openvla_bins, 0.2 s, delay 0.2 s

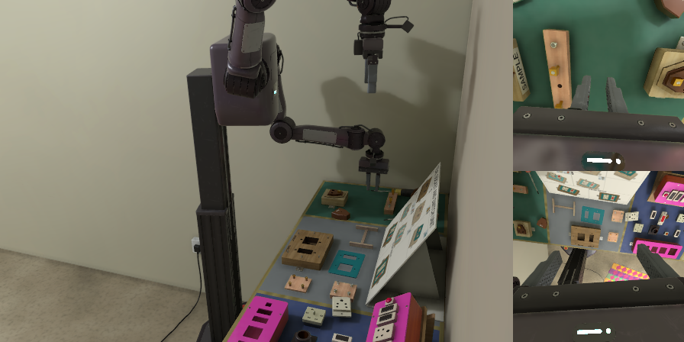R 303 -234 1216, 5 92 38, -15 39 -91, 110. L 466 66 1826, 5 92 39, -93 -11 36, 22. Base. Camera 870, -6 -92 -38

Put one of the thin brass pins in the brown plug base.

128 128 128 128 128 128 255 144 135 123 128 128 128 51 128 128 128
